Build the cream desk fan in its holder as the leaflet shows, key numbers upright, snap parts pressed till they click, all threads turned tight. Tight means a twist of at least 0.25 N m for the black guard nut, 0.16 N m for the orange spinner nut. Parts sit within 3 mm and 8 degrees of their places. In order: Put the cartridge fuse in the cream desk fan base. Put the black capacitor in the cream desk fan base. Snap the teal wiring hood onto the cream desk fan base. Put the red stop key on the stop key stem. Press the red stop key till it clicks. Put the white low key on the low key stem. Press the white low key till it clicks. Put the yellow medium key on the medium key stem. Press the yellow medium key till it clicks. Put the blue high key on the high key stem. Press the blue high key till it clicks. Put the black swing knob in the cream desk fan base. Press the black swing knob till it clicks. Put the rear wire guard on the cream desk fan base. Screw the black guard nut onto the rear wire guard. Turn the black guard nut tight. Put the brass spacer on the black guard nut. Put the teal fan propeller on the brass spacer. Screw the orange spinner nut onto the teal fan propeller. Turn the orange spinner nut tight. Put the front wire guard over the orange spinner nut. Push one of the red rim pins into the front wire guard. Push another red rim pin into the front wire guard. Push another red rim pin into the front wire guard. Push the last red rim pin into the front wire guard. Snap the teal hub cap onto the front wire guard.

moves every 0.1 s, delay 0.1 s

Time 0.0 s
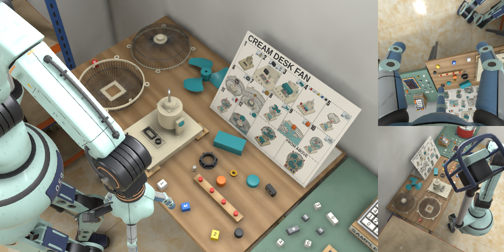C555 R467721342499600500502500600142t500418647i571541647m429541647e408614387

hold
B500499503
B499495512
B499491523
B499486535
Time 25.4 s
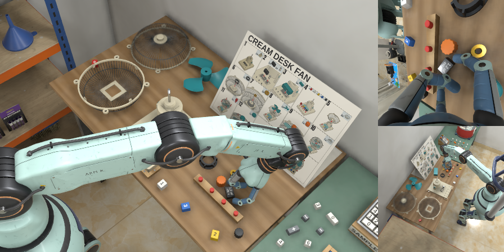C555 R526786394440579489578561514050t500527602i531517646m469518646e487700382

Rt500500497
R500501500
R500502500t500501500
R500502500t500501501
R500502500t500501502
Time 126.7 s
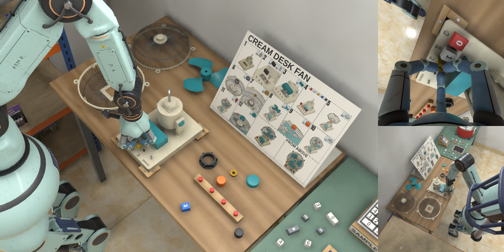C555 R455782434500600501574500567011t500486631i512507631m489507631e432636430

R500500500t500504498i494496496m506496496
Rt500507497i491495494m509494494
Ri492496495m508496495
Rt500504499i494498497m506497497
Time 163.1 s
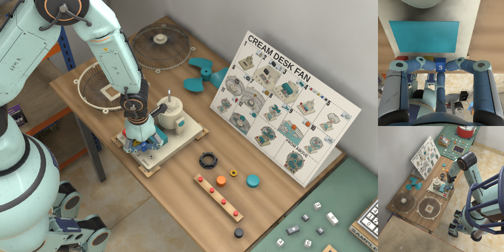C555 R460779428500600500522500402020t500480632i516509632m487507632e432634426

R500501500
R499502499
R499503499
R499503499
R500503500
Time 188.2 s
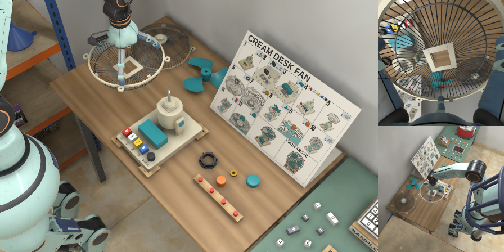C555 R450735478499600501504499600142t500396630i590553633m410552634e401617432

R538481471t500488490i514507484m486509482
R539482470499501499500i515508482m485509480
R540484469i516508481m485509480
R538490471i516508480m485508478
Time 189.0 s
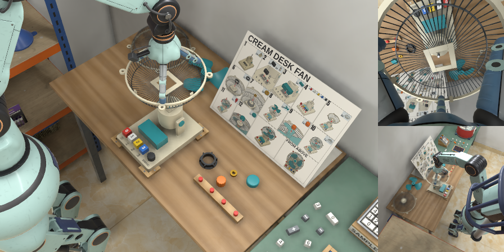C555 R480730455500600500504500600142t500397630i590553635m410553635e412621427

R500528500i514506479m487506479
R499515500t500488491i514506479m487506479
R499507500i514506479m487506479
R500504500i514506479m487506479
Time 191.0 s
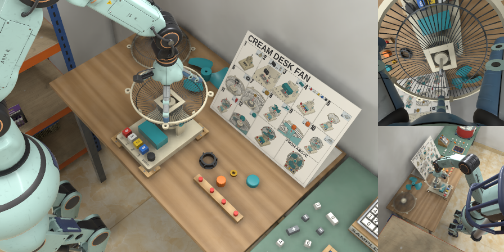C555 R480748454500600500504500600142t500396631i590553635m410553635e421627430

R500504500t500493495i514505479m486505479
Ri514505479m486505479
Ri514505479m486504479
Ri514505479m486504479
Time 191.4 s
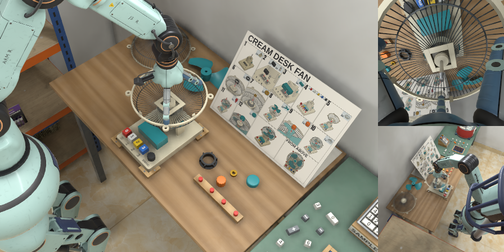C555 R480750454500600500504500600142t500396630i590553635m410553635e422628431

Ri514505479m486504479
Rt500493496i514505479m486504479
Ri514505479m486504479
Ri514505479m486504479
Ri514505479m485504479
Rt500493494i514505479m485504479
R499501500i514504479m485504479
R499503501500499500500t500492494i514504479m485504479
R500503501t500492494i514504479m485504479
R500502500i515505479m485504479
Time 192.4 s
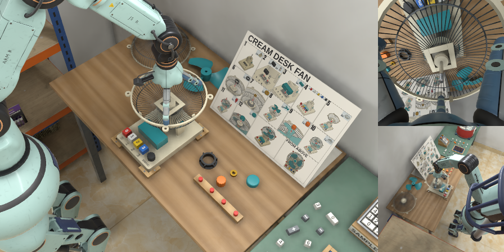C555 R480751454500600500504500600142t500396631i590552635m410552635e422628431

R500502500i515505479m486505479
R500502500i515505479m486505479
R500502500t500492493i515505479m486505479
Ri515504479m486504479
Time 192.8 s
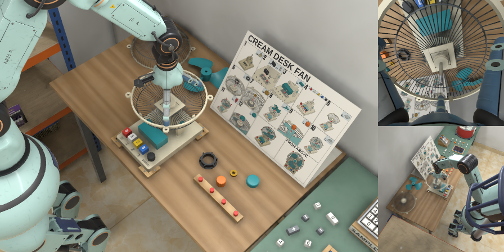C555 R480752454500600500504500600142t500396631i590552635m410552635e423628431

R500501500i515504479m486504479
Rt500493494i515504479m486505479
Ri515505479m486505479
Ri515505479m486505479
Rt500493495i515504479m486504479
Ri515504479m486504479
R500501500500499500500t500494496i515504479m486504479
Ri515504479m486504479
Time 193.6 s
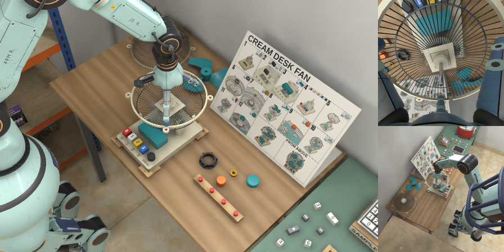C555 R480752454500600500503500600142t500396630i590552635m410552635e423628431

Ri515504479m486504479
Ri515504479m486504479
Ri515504479m486504479
Rt500503504i506501490m494501490
R500500500t500510509i496497500m504497500
Rt500512509i495497501m505497501
R500500500t500514510i494497502m506497502
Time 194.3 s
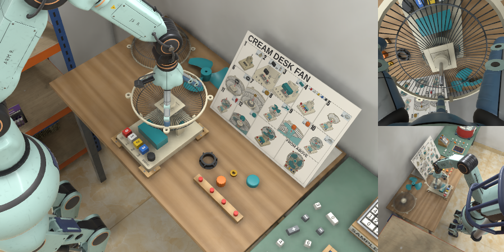C555 R480752454500600500503500600142t500398634i590552635m410551635e423628431

R500499500t500512507i494497503m506497503
R500498500t500510506i489494508m512494508
R500496500t500509504
R500487500500498500500t500506502i490495507m509495507
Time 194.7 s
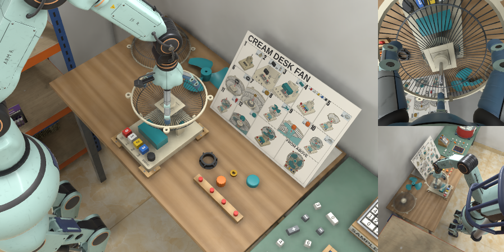C555 R480752454500600500503500600142t500415645i580546640m420546640e423628431

R502478497500495500500t500505501i490494504m508495504
R512474487500490500500t500503500i490494502m509494502
R523474476500485500500t500503500i490494501m509494501
R531483467499483500500t500504500i490494500m510494500
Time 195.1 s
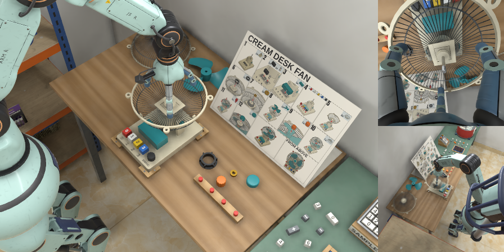C555 R482744452500600500494500600140t500423647i567539647m432539647e420625428

R536492462499482500500t500509500i490494500m510494500
R537499462500482500500t500509500i490494500m510495500
R537502462500482499500t500508499i490494500m510495500
R536507462499482499500t500506499i490494500m510494500
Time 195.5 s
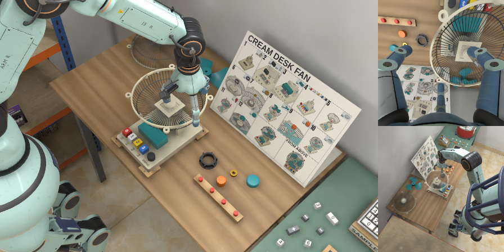C555 R497739436499600500468499595114t500432647i555531647m444532647e426628423

R535512463499482499500t500507500i490494500m510494500
R533521466499482499500t500508500i490494500m510494500
R529530470500482499500t500509500i496498500m504498500
R519540480500482499500t500509500i496498500m504498500
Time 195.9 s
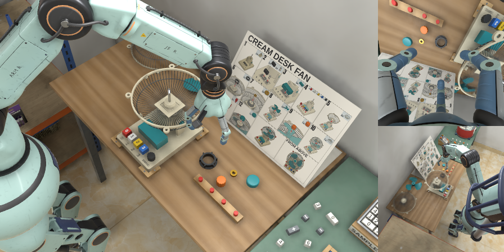C555 R512744420500600500443500582090t500441647i542524647m457525647e438637417

R510548490499481499500t500509500m504498500
R500551500499482499500t500509500
R493551507500483499500t500507499i488493498m512493498
R487545514500483499500t500522495i469482489m531482489
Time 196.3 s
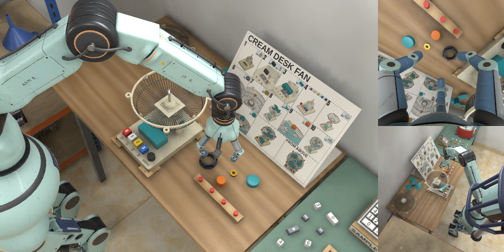C555 R518764415499600500423500564076t500453647i539522647m461523647e448649415

R484534518500485499500t500501500i502501500m498501500
R486521515500490499500
R491510509500495499500
R495504505500497500500
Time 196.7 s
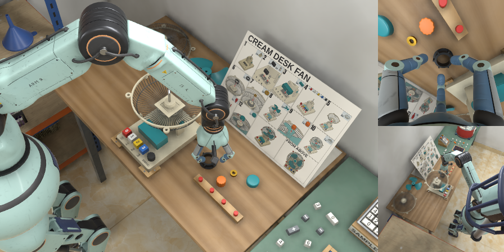C555 R512779421500600500411500545059t500459646i531518646m469518646e451654418

R497502503
hold
hold
hold
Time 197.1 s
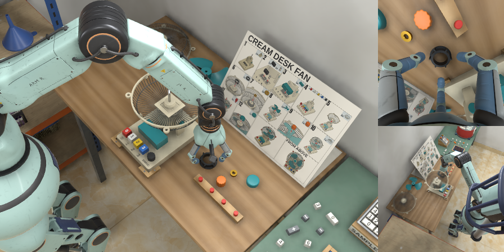C555 R510781423500600500410500543072t500456646i538522646m462522646e451654419

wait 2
R501506500
R502512500
R501516500
R500516500
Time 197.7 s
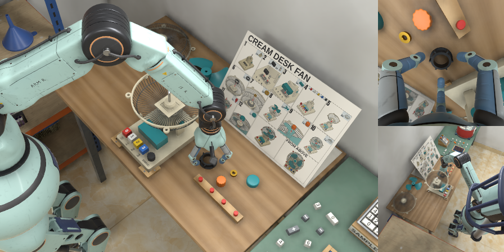C555 R511785423500600500410500543072t500456646i538522646m462522646e452658420

R499512500
R500507500
R500504500
hold
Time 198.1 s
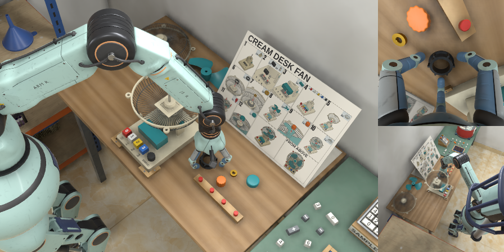C555 R511789423500600500410500543072t500456646i538522646m462522646e454660420

hold
R500500500
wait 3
Rt500505500i496498500m504498500
hold
Rt500505500i496498500m504498500
Rt500505500i496498500m504497500
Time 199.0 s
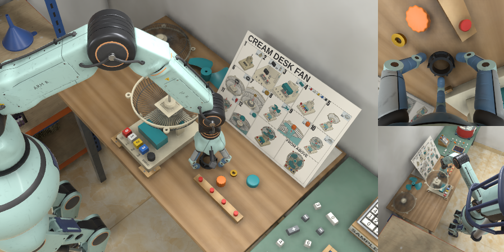C555 R511789423500600500410500543066t500460646i536521647m465521646e454660420

Rt500505500i496497500m504497500
Rt500505500i496497500m504497500
Rt500505500i496497500m504498500
Rt500505500i496498500m504498500
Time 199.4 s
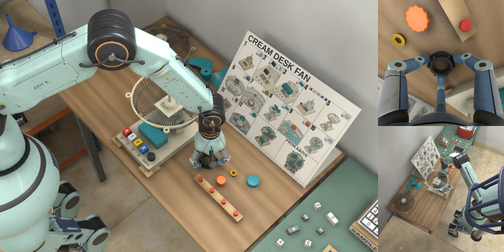C555 R511789423500600500410500543055t500466646i531518647m469518646e454660420

Rt500505500i496498500m504498500
Rt500505500i496498500m504498500
Rt500500501i499499500m504498500
Rt500507498i490494497m510495497
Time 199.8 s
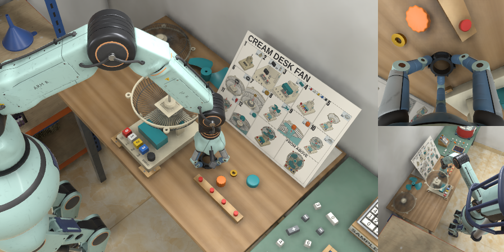C555 R511789423500600500410500543046t500471647i528516647m473516647e454660420

Rt500516493i480489491m519489491
Rt500522489i472485485m526485485
R501495499t500521490m526485486
R502485498500499500500t500519492i472483485
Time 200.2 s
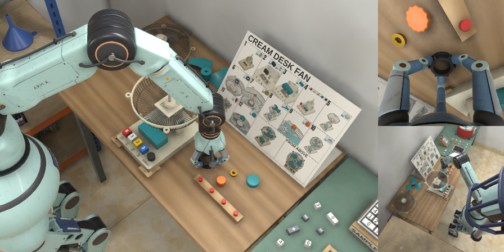C555 R511789423500600500410500543042t500473646i527516647m475515646e454660420

R508475492500497500500
R517469482500495500500
R519464480500493500500
R514455485500493500500
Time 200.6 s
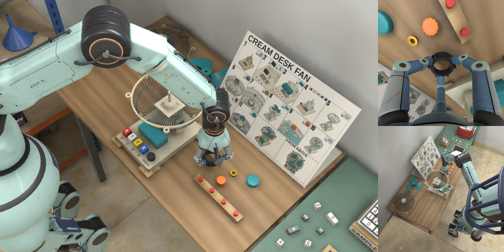C555 R515779419500600500408500539042t500474646i527516647m475514646e452656417

R505451494500493500500
R499450502500493500500i472483484m526487487
R491453509500493500500
R484457517500492501500
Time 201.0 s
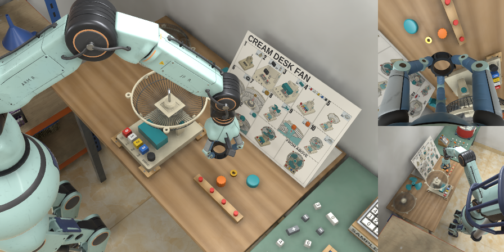C555 R518758415501600500404501529042t500474646i527516647m475514646e446646415

R477462525499492501500
R472468530499493500500
R469473533500493500500
R467478534501493501500
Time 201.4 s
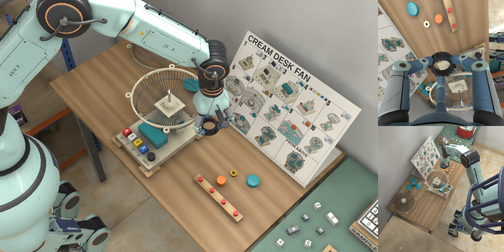C555 R509741425501600500402501518042t500474646i527516647m475514646e434633419

R467481535500493501500i472482484m526488487
R467482535500493501500
R466484536500492501500
R465487537500492501500
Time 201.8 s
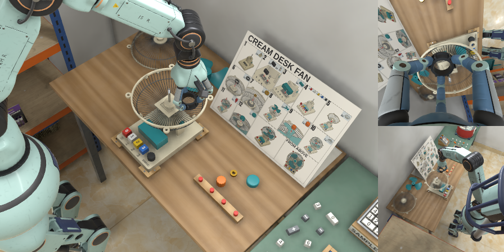C555 R494732440501600500400501507042t500474646i527516647m475515646e421624423

R471500531501493501500
R481522521501493501500
R491537510500495501500
R497541504
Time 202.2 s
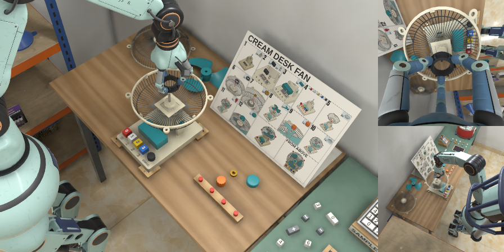C555 R481733453501600500400501495042t500474646i527515647m475515646e414622427

R499534501
R499522500
R500511500
R500505500
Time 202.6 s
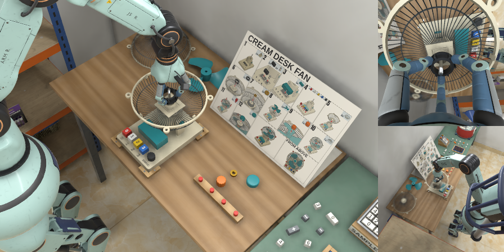C555 R480748454500600500400500493042t500474646i527515647m475515646e420626430

R500503500
hold
hold
hold
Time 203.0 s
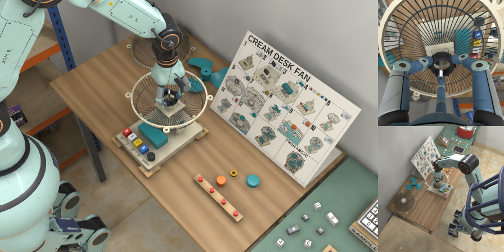C555 R480749454500600500400500493042t500474646i527516647m475515646e421627431

Ri471484483m526488487
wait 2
R500501500
R501502500
R501503500
R501504500
R501504500
